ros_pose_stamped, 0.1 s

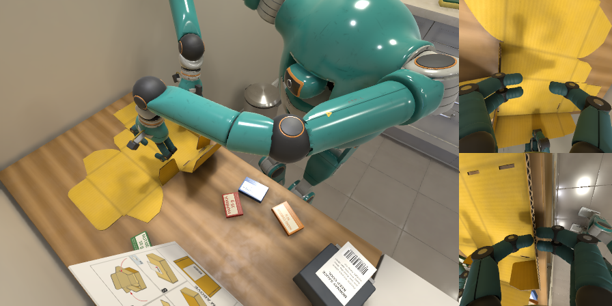R 414 -230 46, 24 13 -96, -94 -23 -26, 3, tips 0 -12 128, 12 8 129, -12 8 130. L 579 -138 85, 13 -22 -97, 41 -88 25, 37, tips 0 28 129, 12 -26 130, -12 -26 130. Base. Camera 645 347 655, -34 -49 -80, -83 56 1
right_pose: {position: {x: 0.4135, y: -0.2297, z: 0.0457}, orientation: {x: -0.783, y: 0.606, z: -0.055, w: 0.126}}
right_gripper: {position: 0.0026}
right_thumb: {thumb_x: 0.0000, thumb_y: -0.0116, thumb_z: 0.1281}
right_index: {index_x: 0.0115, index_y: 0.0080, index_z: 0.1294}
right_middle: {middle_x: -0.0115, middle_y: 0.0082, middle_z: 0.1299}
left_pose: {position: {x: 0.5785, y: -0.1375, z: 0.0848}, orientation: {x: 0.968, y: 0.218, z: 0.041, w: 0.121}}
left_gripper: {position: 0.0372}
left_thumb: {thumb_x: 0.0000, thumb_y: 0.0285, thumb_z: 0.1291}
left_index: {index_x: 0.0115, index_y: -0.0261, index_z: 0.1302}
left_middle: {middle_x: -0.0115, middle_y: -0.0255, middle_z: 0.1302}
base: {forward: 0.0000, left: 0.0000, turn_left: 0.000}

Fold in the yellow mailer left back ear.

right_pose: {position: {x: 0.4127, y: -0.2389, z: 0.0688}, orientation: {x: -0.782, y: 0.605, z: -0.061, w: 0.138}}
right_gripper: {position: 0.0212}
right_thumb: {thumb_x: 0.0000, thumb_y: -0.0236, thumb_z: 0.1291}
right_index: {index_x: 0.0115, index_y: 0.0210, index_z: 0.1303}
right_middle: {middle_x: -0.0115, middle_y: 0.0222, middle_z: 0.1299}
left_pose: {position: {x: 0.5565, y: -0.1441, z: 0.0999}, orientation: {x: 0.931, y: 0.332, z: 0.044, w: 0.144}}
left_gripper: {position: 0.0338}
left_thumb: {thumb_x: 0.0000, thumb_y: 0.0275, thumb_z: 0.1291}
left_index: {index_x: 0.0115, index_y: -0.0251, index_z: 0.1302}
left_middle: {middle_x: -0.0115, middle_y: -0.0240, middle_z: 0.1303}
base: {forward: 0.0001, left: 0.0000, turn_left: 0.000}
